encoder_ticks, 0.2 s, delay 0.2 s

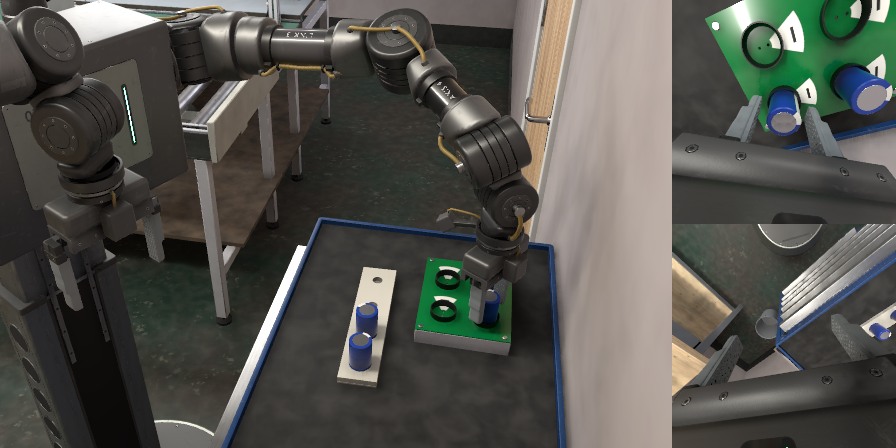R joints 125 22 -91 132 -76 31 -156, 366 -127 263, 0 0 -100, 0 100 0, 110. L joints 100 23 -123 59 -69 22 123, 653 327 62, 0 0 -100, 8 100 0, 54. Torso joints 840. Base. Camera 999 -460 799, -53 63 -57, 77 64 -1
3467,2296,1008,3552,1189,2404,275,110,3181,2313,647,2718,1268,2303,3442,54,840,0,0,2048

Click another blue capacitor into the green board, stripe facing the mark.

3466,2296,1008,3554,1189,2404,277,110,3207,2322,657,2747,1245,2303,3444,54,840,0,0,2048
